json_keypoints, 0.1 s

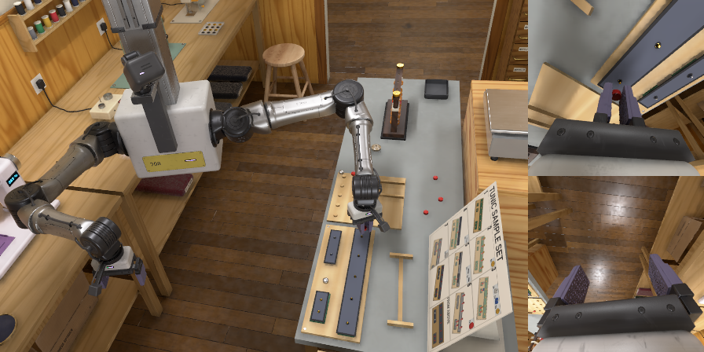R 576 -72 237, 0 0 -100, 0 -100 0, 94. L 321 613 70, 0 0 -100, 24 -97 0, 15. Base. Camera 1348 426 1243, -74 -8 -66, 1 99 -12
{"right": {"points": [575.8, -71.5, 356.7, 575.8, -14.6, 236.6, 575.7, -128.6, 236.7]}, "left": {"points": [321.4, 612.7, 190.0, 325.3, 596.0, 70.0, 316.9, 629.8, 70.1]}, "base": [0.0, 0.0, 0.000]}

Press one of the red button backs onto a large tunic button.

{"right": {"points": [575.7, -71.3, 356.7, 575.7, -14.3, 236.7, 575.7, -128.3, 236.7]}, "left": {"points": [322.2, 605.4, 184.3, 325.3, 591.1, 64.3, 318.4, 619.0, 64.2]}}
